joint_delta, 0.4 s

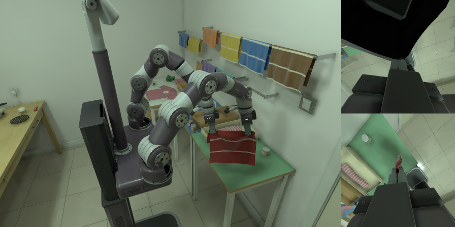R joints -15 38 7 77 -11 50 52, 569 -84 306, 19 -10 -98, -50 -87 -1, 7. L joints -28 15 14 109 1 30 -3, 414 0 301, 18 -10 -98, -50 -87 0, 3. Torso joints 779. Base. Camera -28 -774 927, 23 83 -50, 95 -30 -6

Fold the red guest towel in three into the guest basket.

R500503499497499501502499 L502501500499502502496501 B543507573
